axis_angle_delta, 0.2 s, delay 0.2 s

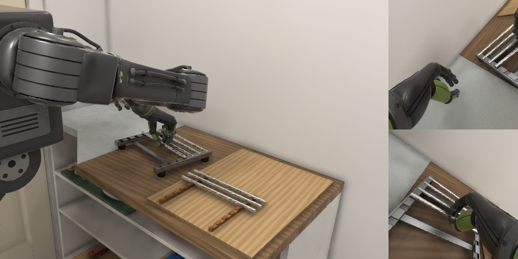R 540 40 43, 7 -2 -100, 97 -21 7, 5, tips 14 37 124, 23 56 125, 7 57 125, -10 43 56, -22 42 51. L 583 284 97, 10 -3 -99, -94 31 -10, 13, tips 15 -33 124, 23 -61 125, 6 -61 125, -10 -40 66, -21 -39 60. Base. Camera -238 -731 524, 72 59 -37, 65 -76 4

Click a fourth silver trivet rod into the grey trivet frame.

right position: -0.1 -0.1 -0.8; rotation: -0.48 -0.10 -0.87 0.1; gripper: 0.0; thumb: 0.2 1.4 -0.5; index: -0.1 -0.8 -0.3; middle: -0.1 -0.7 -0.3; ring: 0.0 0.0 -0.1; little: 0.1 -0.1 0.0
left position: 0.0 0.0 0.0; gripper: 1.3; thumb: 0.0 0.0 0.0; index: 0.0 0.0 0.0; middle: 0.0 0.0 0.0; ring: 0.0 0.0 -0.1; little: 0.0 0.0 0.0
